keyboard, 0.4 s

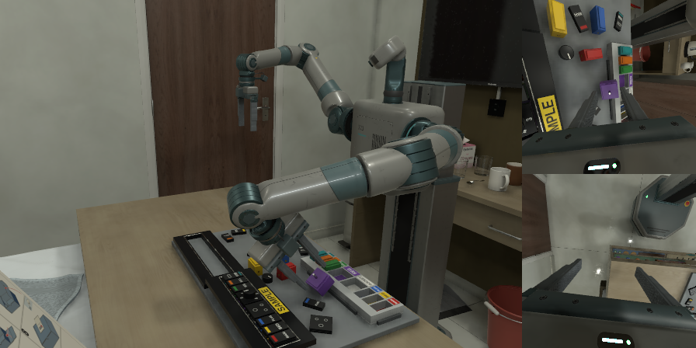R -57 290 1709, 0 100 0, 40 0 -92, 128. L 116 474 818, 55 76 35, 64 -65 40, 54. Base. Camera 545, 0 28 96, 100 -1 0

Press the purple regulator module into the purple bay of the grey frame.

L> d12 f14 w6 k1 j1
